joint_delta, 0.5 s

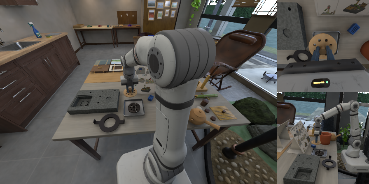R joints -7 8 111 0 61 13, 493 54 160, 0 1 -100, -10 -99 -1, 21. Torso joints 370. Base. Camera 3 128 606, 71 -19 -68, -27 -96 0

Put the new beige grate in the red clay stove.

R661420575497509372479 B500500500
